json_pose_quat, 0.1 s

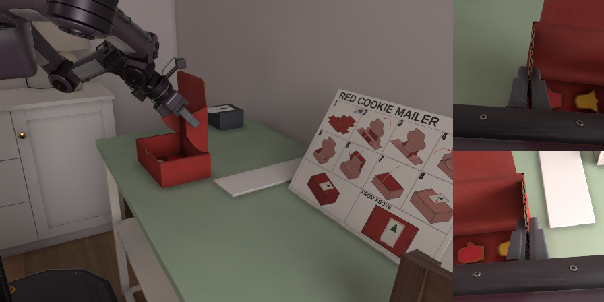R 484 -247 173, 67 -3 -74, -5 -100 0, 2. L 488 -46 173, 67 1 -74, 1 -100 0, 2. Base. Camera 56 -1140 475, 48 80 -37, 86 -51 0
{"right": {"position": [0.484, -0.247, 0.173], "rotation": [0.009, 0.933, -0.026, 0.359], "gripper": 0.002}, "left": {"position": [0.488, -0.046, 0.173], "rotation": [0.003, -0.933, -0.004, -0.361], "gripper": 0.002}, "base": [0.000, 0.000, 0.000]}

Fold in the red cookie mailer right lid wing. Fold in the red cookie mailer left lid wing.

{"right": {"position": [0.483, -0.257, 0.171], "rotation": [-0.031, 0.931, 0.085, 0.355], "gripper": 0.000}, "left": {"position": [0.488, -0.037, 0.173], "rotation": [-0.041, -0.928, 0.100, -0.356], "gripper": 0.000}}
